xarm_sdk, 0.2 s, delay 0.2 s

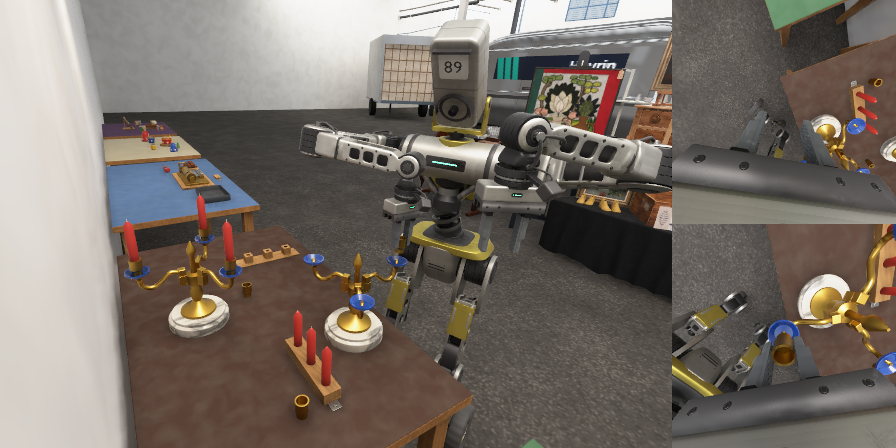R 319 -16 1010, 2 -1 -100, 92 -38 3, 28. L 450 241 1131, 0 0 -100, 57 -82 0, 48. Base. Camera 1133 344 1418, -75 -53 -38, -59 81 4
right.set_servo_cartesian([319.4, -16.3, 1009.9, 178.4, 0.1, 67.7])
right.set_gripper_position(217)
left.set_servo_cartesian([449.9, 240.6, 1130.7, -180.0, -0.2, 34.4])
left.set_gripper_position(371)
base.move(0.0, 0.0, 0.0)

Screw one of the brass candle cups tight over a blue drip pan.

right.set_servo_cartesian([319.5, -16.1, 1006.5, 178.2, 0.1, 67.7])
right.set_gripper_position(156)
left.set_servo_cartesian([449.7, 240.4, 1130.7, -180.0, -0.3, 34.4])
